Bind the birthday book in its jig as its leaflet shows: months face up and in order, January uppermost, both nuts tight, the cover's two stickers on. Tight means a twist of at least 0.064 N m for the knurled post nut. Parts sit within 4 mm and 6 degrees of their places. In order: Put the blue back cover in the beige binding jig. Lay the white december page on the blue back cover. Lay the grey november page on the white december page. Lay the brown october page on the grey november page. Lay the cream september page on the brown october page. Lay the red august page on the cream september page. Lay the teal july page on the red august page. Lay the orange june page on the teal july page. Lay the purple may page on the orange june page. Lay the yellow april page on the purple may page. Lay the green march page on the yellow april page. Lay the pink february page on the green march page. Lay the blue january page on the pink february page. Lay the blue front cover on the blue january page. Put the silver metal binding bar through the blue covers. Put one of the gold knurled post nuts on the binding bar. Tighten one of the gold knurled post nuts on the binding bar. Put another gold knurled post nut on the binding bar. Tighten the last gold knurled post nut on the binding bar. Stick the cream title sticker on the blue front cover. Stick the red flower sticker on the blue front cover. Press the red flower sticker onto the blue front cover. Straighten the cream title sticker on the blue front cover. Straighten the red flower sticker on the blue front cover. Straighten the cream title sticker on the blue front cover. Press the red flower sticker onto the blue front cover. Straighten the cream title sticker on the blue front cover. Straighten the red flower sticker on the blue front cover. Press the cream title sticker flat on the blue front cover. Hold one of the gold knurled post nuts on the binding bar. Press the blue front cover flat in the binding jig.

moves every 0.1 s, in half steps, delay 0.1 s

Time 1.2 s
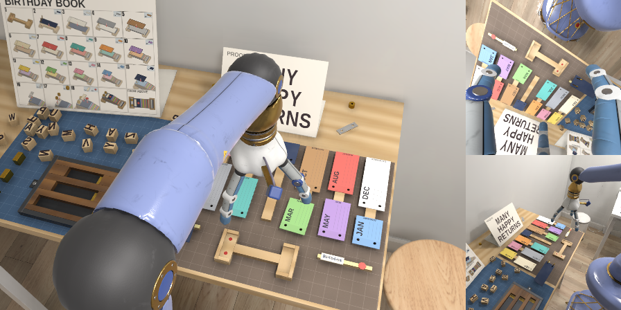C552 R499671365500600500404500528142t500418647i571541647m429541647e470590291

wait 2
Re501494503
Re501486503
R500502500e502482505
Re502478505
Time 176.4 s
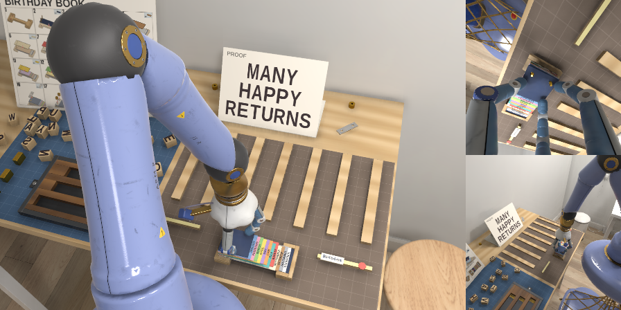C552 R487713367501600503530497595043t500461647i522517649m481509648e460577344

Rt500508498i498495499
Rt500501501i505499501m493504502
Rt500486504i521508503m476515505
Rt500466502i539518500m458526502
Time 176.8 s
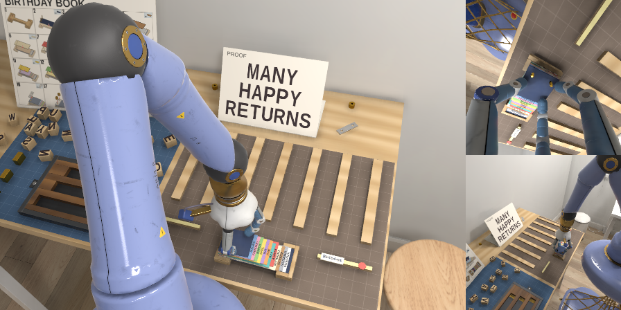C552 R487713367502600502530497595045t500461648i524517650m480510648e460577344

Rt500461499i542522496m457527499
Rt500473496i529516494m466521494
Rt500487497
hold
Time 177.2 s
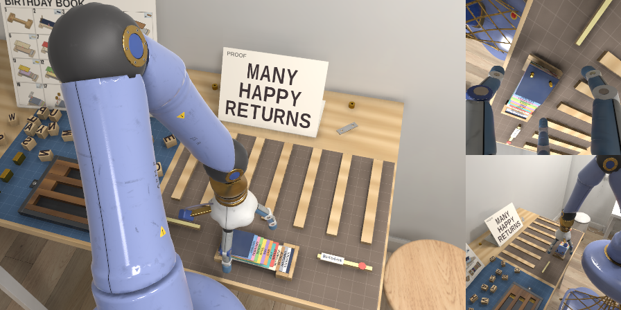C552 R487714367502600503530497595140t500421648i568539648m434538649e460577344

hold
R500482500t500502500i499500500m501499500
R504464502500502500500t500513500i494497500m506496500
R521460517500514500500i490494500m510494500
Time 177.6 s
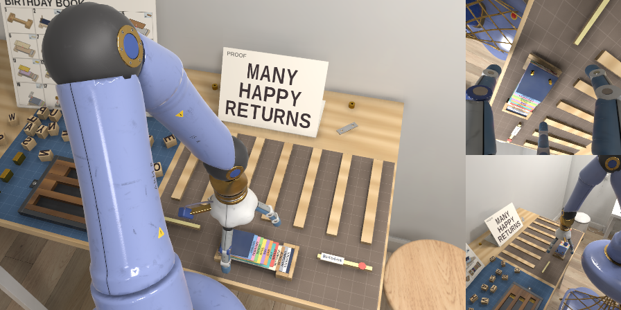C552 R487711367502600503530497595142t500420647i569540647m430540647e459576343

R543464537500528500500t500510499i491495499m509495499
R555480546500544500500t500506499i491495499m509495499e485524526
R558494548500556500500t500505500i491495500m510494500
R556502547498564499500t500505500i490494500m511494500
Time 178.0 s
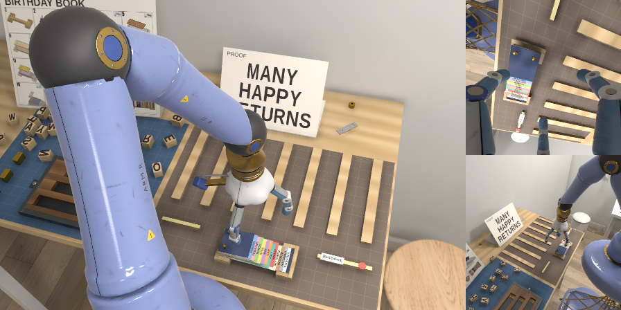C552 R497705375502600502554497584116t500434647i557533646m443533646e456577343

R553502545500568500500t500505500i489494500m511494500
R548502541500570500500t500507500i490494500m510494500
R547502539500570500500t500508500i490494500m510494500
R547502539503570499500t500508500i490494496m510494496
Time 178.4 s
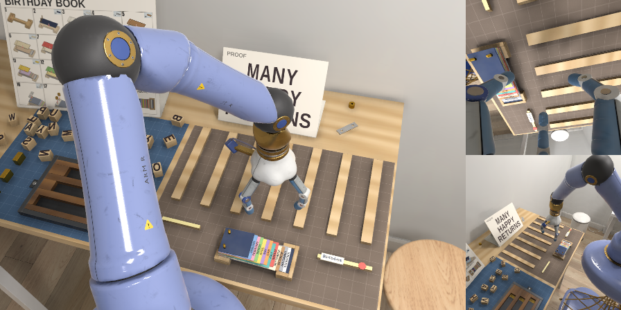C552 R508705385501600500589499545091t500441647i544526647m456525647e455586354

R547502539503570499500t500508500i490494493m510494492e505546536
R545500538502572501500t500508500i490494489m511494488e507548535
R545500538502572501500t500509499i489494490m511494490
R547502539503570499500t500512493i490494493m510494494
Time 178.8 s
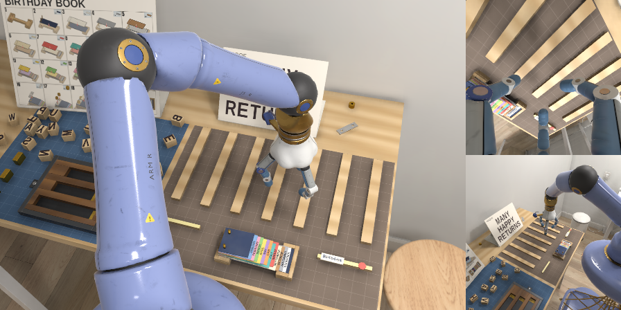C552 R518705394501600499600499492063t500452647i531518637m470517637e457597362

R549502539501570498500t500512490i497498497m503498498
R548502541502570501500t500512488i498499499m503498499
R550502542502570501500t500511492i498499500
R555502544503566499500t500508496e538552522
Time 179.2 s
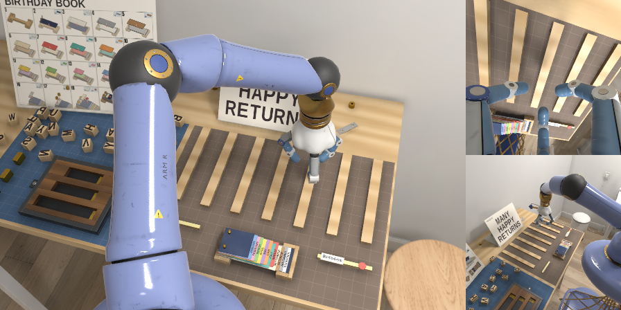C552 R529706403500600499581499441043t500468635i525514633m476514633e463607368

R558502548503560499500t500500502i496498498m504498498
R566502555503550499500t500501501i489494494m511494494
R571502559503534499500t500498499i499500500m500500501
R560502548503516499500t500503498i503501502m497502502
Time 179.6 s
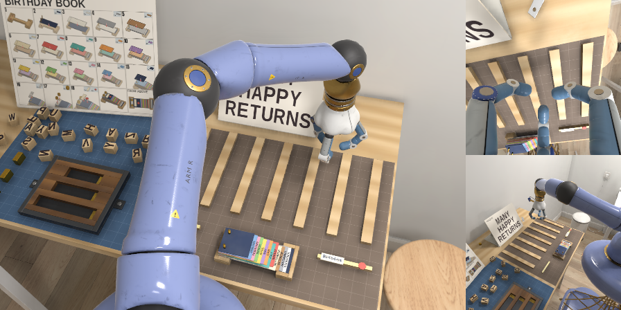C552 R540706413500600499553499415033t500471635i519511631m481511630e474619373

R542500535
R520498519
R506500507503500499500
R502500501
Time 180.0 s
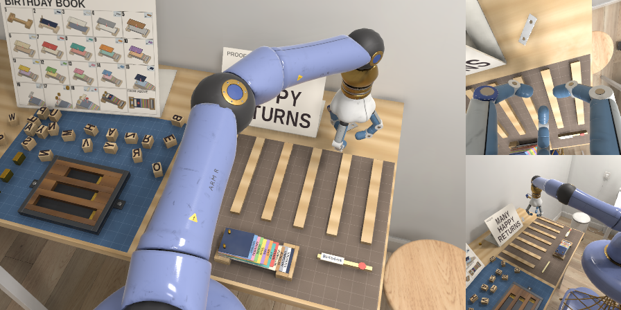C552 R549706421500600499547499412035t500474633i522512633m479513632e487627372

hold
R500498500
hold
R500498500
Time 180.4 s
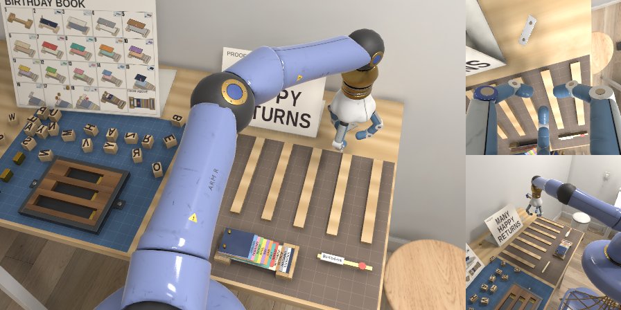C552 R550706421500600500546500411035t500474633i522512633m478513632e487626372

R500498500
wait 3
B502500500
B509500500
B518500500
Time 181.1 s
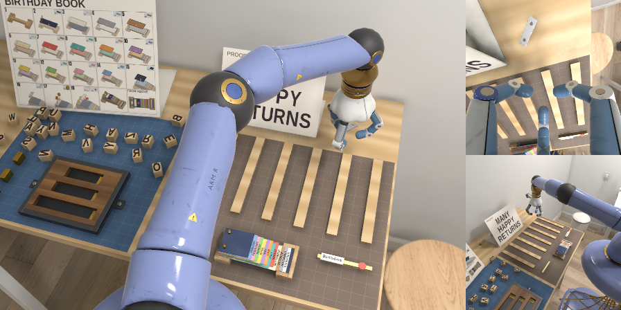C552 R550706422500600500546500411035t500474633i522512633m478513632e487626373

B526500500
B531500500
B532501500
B531501500
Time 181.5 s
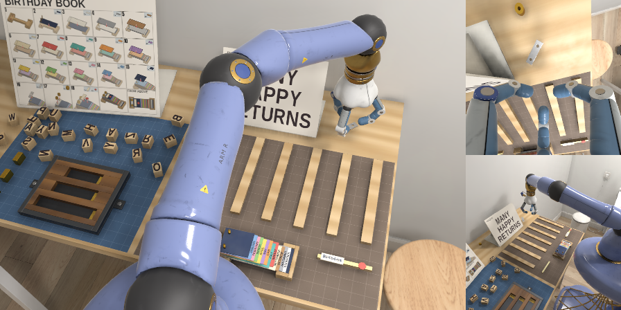C552 R553706432500600500546500411035t500474633i522512633m478513632e490626383

B526500500
B520500500
B511500500
hold
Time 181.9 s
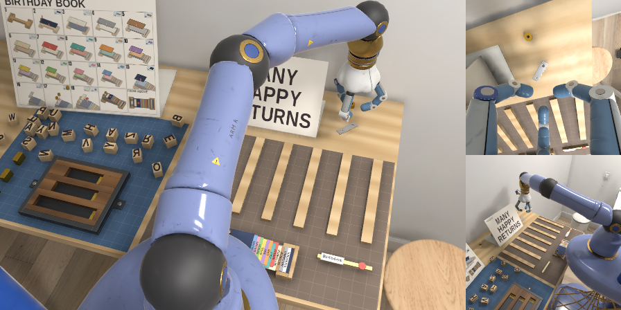C552 R556706443500600500546500411035t500474633i522512633m478513632e493626394

hold
hold
hold
R502512501
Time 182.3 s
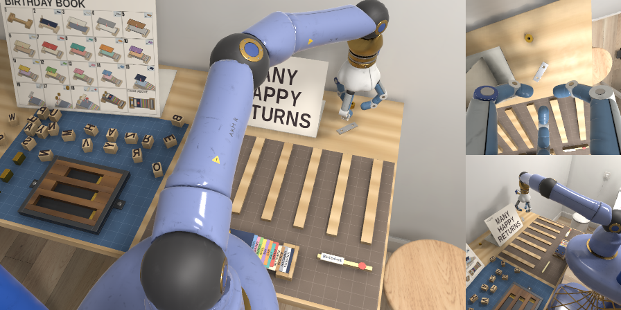C552 R556706444500600500546500411035t500474633i522512633m478513632e494626395

R501526503
R502544505
R502554505500498500500
R504546506
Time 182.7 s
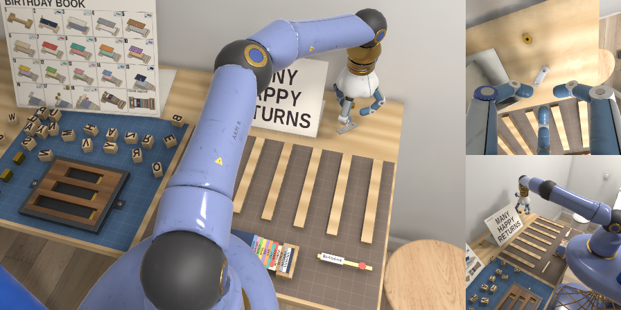C552 R557714444500600499547499412035t500474633i522512633m478513632e495630395

R503532503
R500516500
hold
R500500500
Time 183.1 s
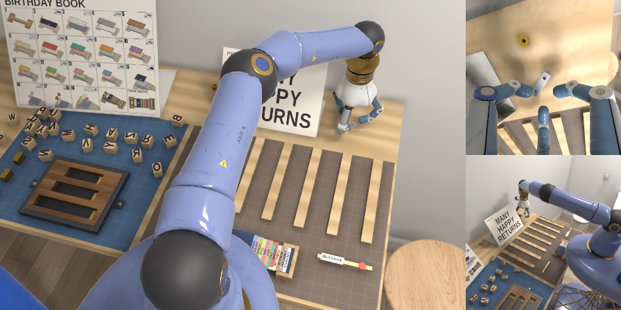C552 R557720445500600500547500412035t500474633i522512633m478513632e497635395

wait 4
R502500501
hold
hold
hold
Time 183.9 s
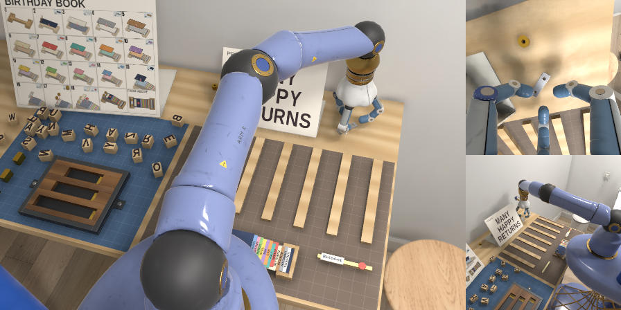C552 R557720445500600500547500412035t500474633i522512633m478513632e497635395

R500518500500502500500
R500534500
R500534500
R498526499
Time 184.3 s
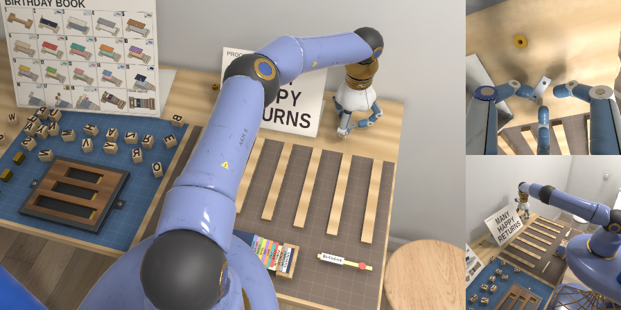C552 R557725445500600499546499411035t500474633i522512633m478513632e498637395

R498516499
R500510500
hold
hold
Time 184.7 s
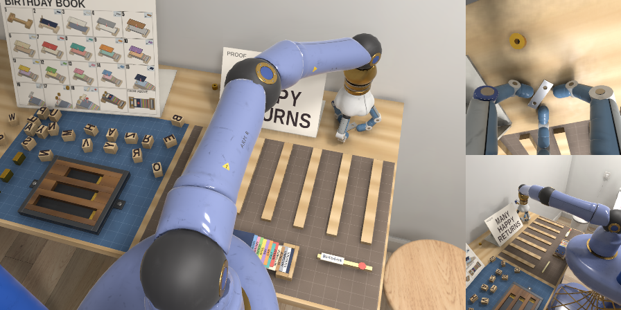C552 R557728445500600500546500411035t500474632i522512632m478513632e498639395

Rt500503500i498499500m502499500
Rt500505500i496498500m504498500
Rt500505500
R501502498t500504500i496498500m504498500
Ri496498500m504497500
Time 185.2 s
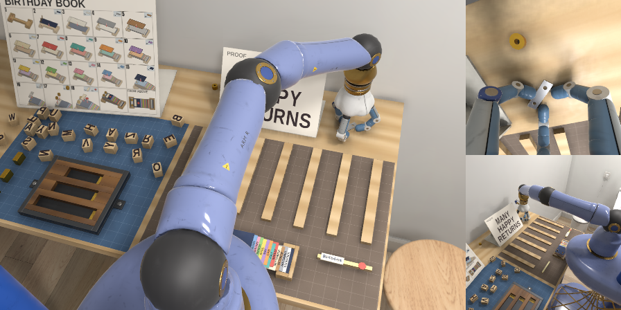C552 R557728445500600500546500411026t500479632i519511632m482511632e498639395

Rt500503501i496498501
Rt500503501i496498501m504498501
Rt500498500i501500500m504498500
Rm504497500
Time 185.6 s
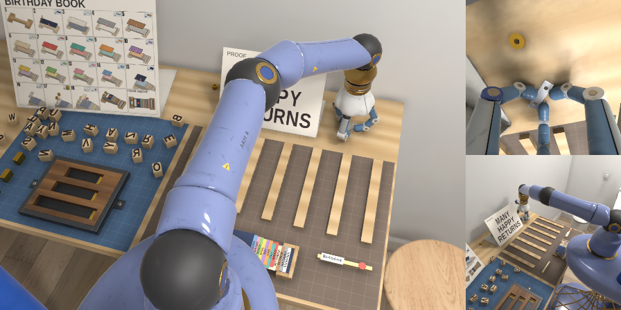C552 R557727445500600500546500411020t500481633i515509633m485509633e498639395

Rm504496500
Rt500503499i497498499m501499499
Rt500506498i494497497m502498497
Rm501498498
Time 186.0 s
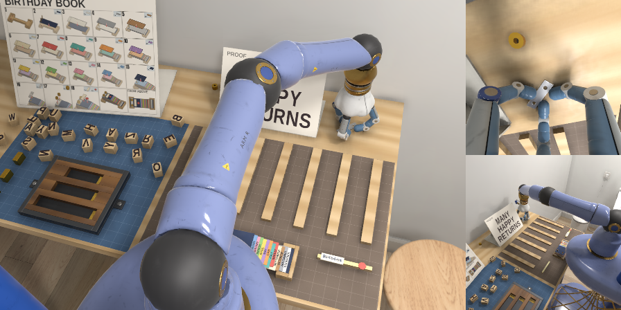C552 R557728445500600500546500411019t500479632i516509632m489507633e498639395

Rt500504499i497497498
Ri499496499
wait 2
R500494500
R500484500
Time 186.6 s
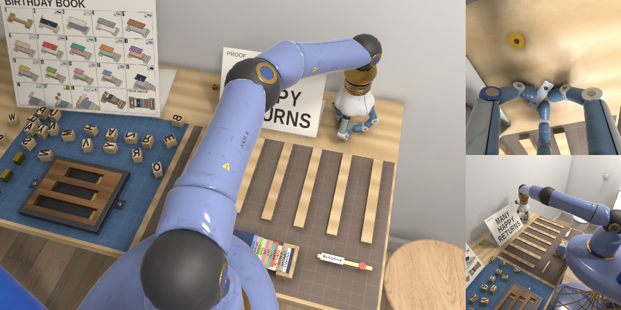C552 R557728445500600500546500411017t500481632i512509632m489508632e498639395

R500468500
R499452497i498498498m502497498e487474501
R492430484e469450502
R479418468e454430503
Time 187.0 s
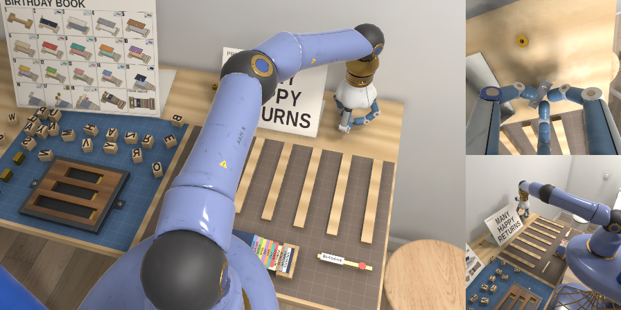C552 R557719444500600500546500411016t500480633i512508631m489508631e497635395

R460436438e429420499
R444466414e416422494
R434482408497490501500e419428486
R428490412497476501500e426436480
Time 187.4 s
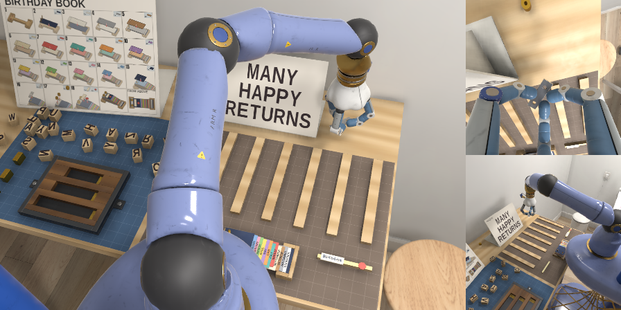C552 R547708430501600501547501412015t500480633i511508630m490508631e482618395

R425496420497468501500e433440475
R422500427497462501500e442446472
R421504433497458501500e446450469
R421506435496456500500
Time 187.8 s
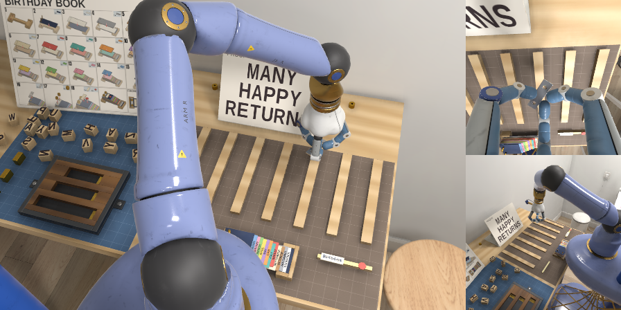C552 R531707413500600502568501427015t500480633i511508630m490508631e467604389

R419506434496454500500
R419506434497456501500
R419508434497458501500
R417508434497462501500e464458455
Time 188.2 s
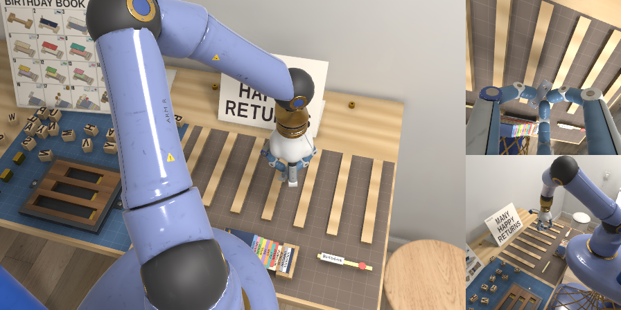C552 R514708398501600501588500453014t500480633i511508630m490508631e458592380

R415506433497472501500e463462453
R419506434497482501500e468464452
R437506448e478474463
R454504464e485484474
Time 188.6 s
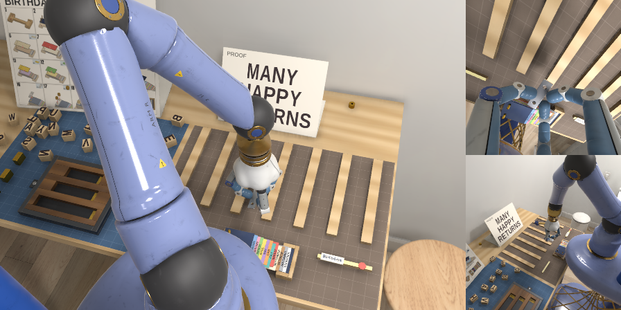C552 R496710384500600501595500470014t500480633i511508630m490508631e450583369

R477502482e492494488
Re496500498
hold
hold
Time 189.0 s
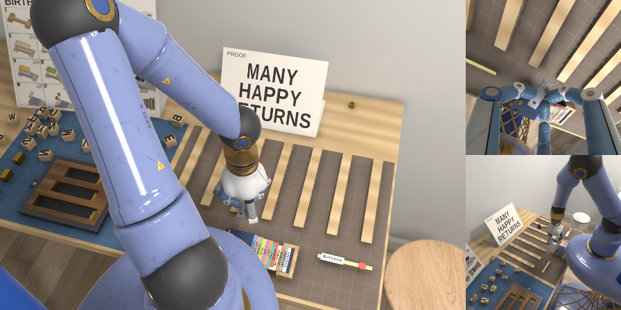C552 R492710380500600500595500470014t500480633i511508630m490508631e448581365

B499500500
B490501500
B476502500
B463503500
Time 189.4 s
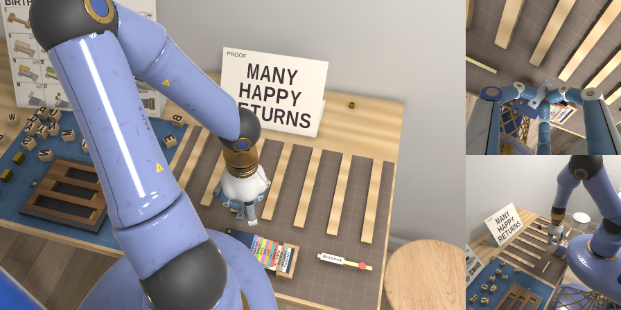C552 R491711378500600499595500470014t500480633i511508630m490508631e448581364

B457503500
B460503500
B471502500
hold
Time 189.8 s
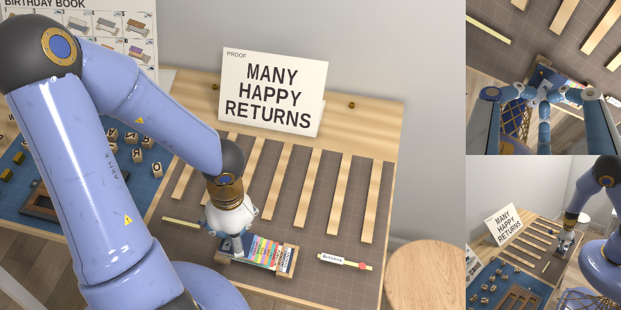C552 R484710361500600500595500470014t500480633i511508630m490508631e441581348

hold
hold
hold
hold
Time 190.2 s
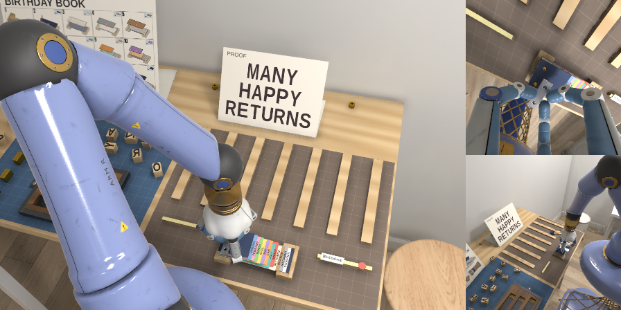C552 R484711360500600500595500470014t500480633i511508630m490508631e440581345

hold
hold
hold
R499508513506498511500
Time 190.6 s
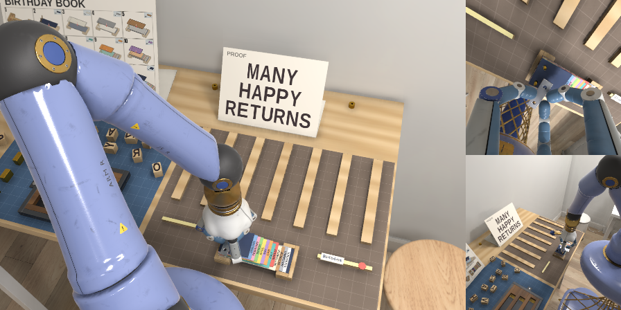C552 R484710360500600500595500470014t500480633i511508630m490508631e440581345

R498516527512498522500
R500514526510498517500
R498510516
R496506509
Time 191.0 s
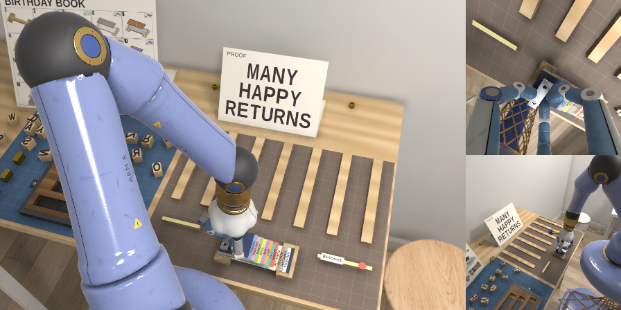C552 R484713364490599505595511471014t500480633i511508630m490508631e448582349

R498504506
R500502504
R501502503
R500504500
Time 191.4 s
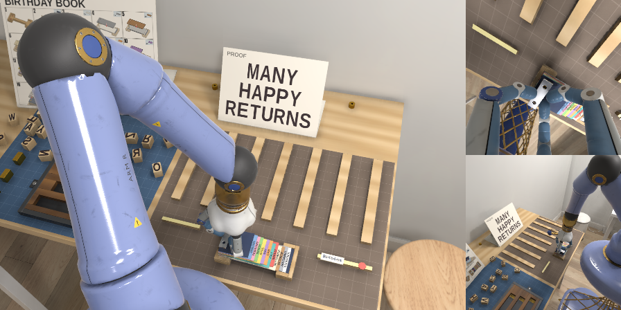C552 R483714366489599506595512472014t500480633i511508630m490508631e448583350

R499502497
hold
R501502498
R501506498
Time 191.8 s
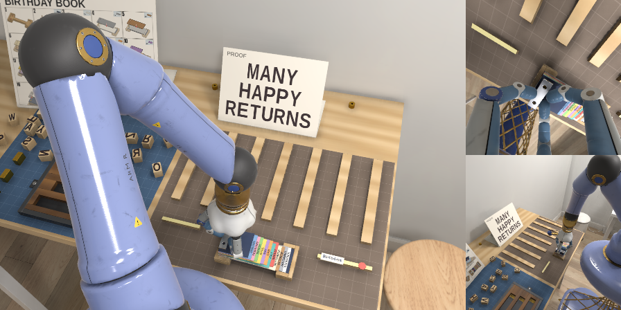C552 R483715365489599506595512472014t500480633i511508630m490508631e448583351

R499508497
R499508497
R500506500
R501504503
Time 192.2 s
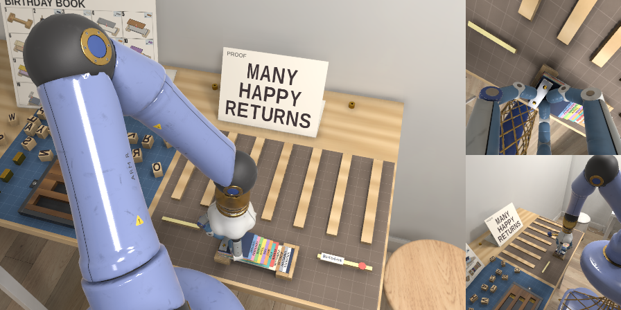C552 R483716365489599506595512472014t500480633i511508630m491508630e448584352

R501502503
R501500503
R501500503
hold
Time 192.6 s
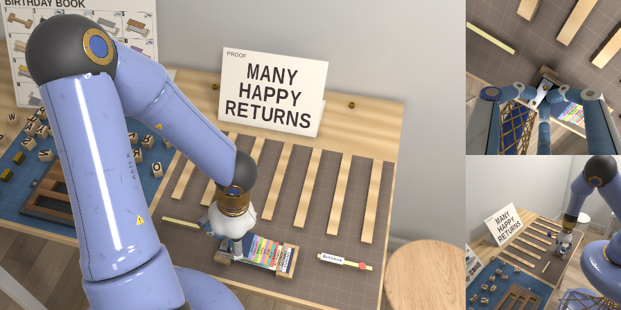C552 R483717366489599506595512472014t500480633i511508630m490508631e449585353

R501502498
hold
hold
hold
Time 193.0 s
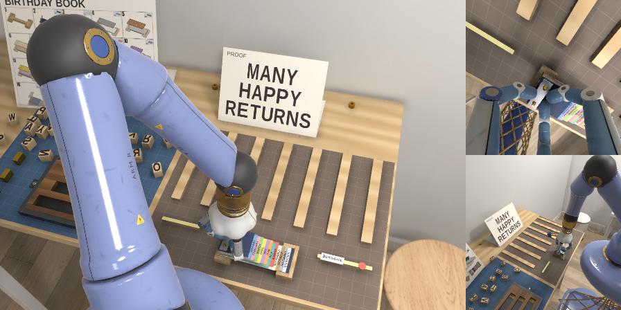C552 R483717365489599506595512472014t500480633i511508630m491508630e449585353

hold
Rt500502498i502500501m498499500
R500498500t500499499i506502502m493502502
Rt500497499i509504502m490504502
Rt500496500i508503502m491504502
Rt500498500
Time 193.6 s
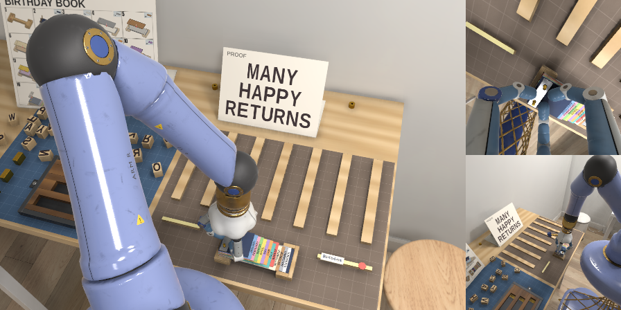C552 R483717365489599506595512472022t500479632i516509632m485509632e449585353

hold
Ri500501500
hold
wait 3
R500496500
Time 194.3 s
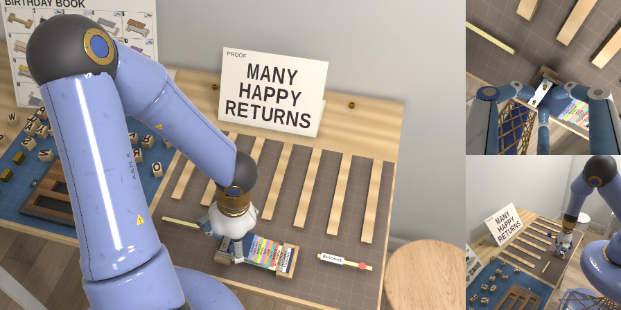C552 R483717365489599506595512472030t500477632i520512632m480512633e449585353

R500486500
R500476500
R500468500
R500468500
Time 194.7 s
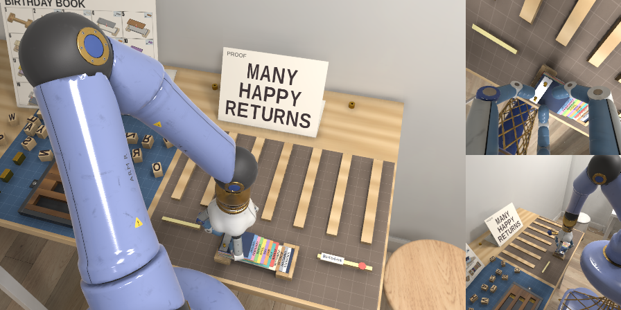C552 R483714365489599506595512472030t500477632i520512632m480512633e448583350

R498480499
hold
hold
R502500501
Rt500499501
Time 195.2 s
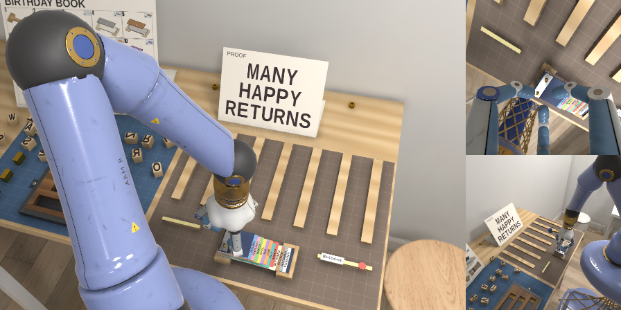C552 R483710365489599506595512472030t500477632i520512632m480512633e448579346

Rt500493506i506503506m494503506
Rt500480512i522512514m479512514
Rt500459515i537521515m464521515
Rt500455509i542524508m458524507
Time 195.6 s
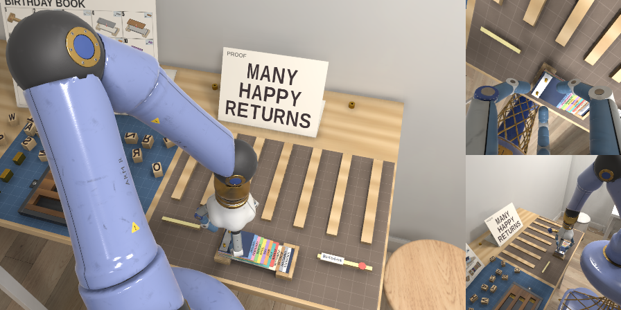C552 R483710365489599506595512472047t500469639i527516640m472516640e448579346

Rt500465501i528516501m472516500
Rt500481497i516509497m484509497
hold
Rt500497499
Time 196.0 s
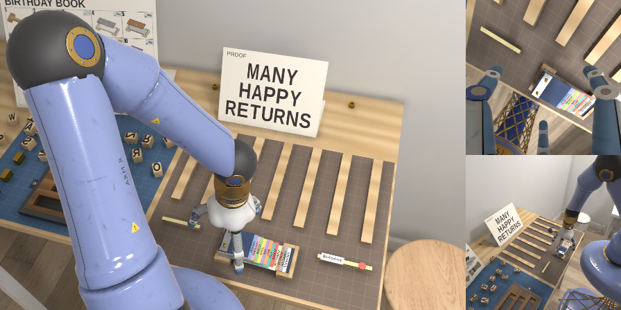C552 R483710365489599506595512472142t500420647i569540647m431540647e448579346

Rt500500499i501500500m500500499
R506500502500496500500t500512500i495497500m505497500
R514498508500488500500t500514500i490494500m510494500
R526500515500472500500t500511500i491495500m510494500e508514518
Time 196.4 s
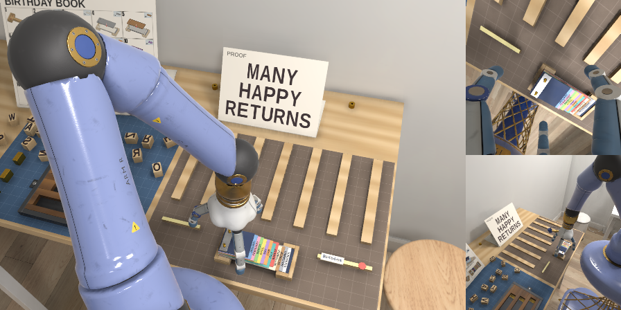C552 R484710366489599506596512474137t500426647i567539647m433539647e448580347

R540500523498454499500t500507500i491495500m509495500
R550500527499442497500i491495500m509495500
R551502528501432498500t500504500i491495500m510494500
R548502524501426498500t500505500i491495500m510494500
